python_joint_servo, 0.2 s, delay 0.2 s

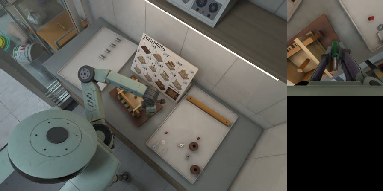R joints -58 104 70 132 67 95 -36, 546 -65 109, 1 0 -100, -67 -74 -1, 16. Torso joints 615. Base. Camera 234 -267 1212, 31 24 -92, 63 -77 1
arm.servo_j([-1.014, 1.813, 1.223, 2.313, 1.164, 1.654, -0.628])
arm.gripper.move(0.016)
torso.move(0.615)
base.move(0.000, 0.000, 0.000)

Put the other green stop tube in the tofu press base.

arm.servo_j([-1.016, 1.803, 1.245, 2.325, 1.187, 1.640, -0.631])
arm.gripper.move(0.010)
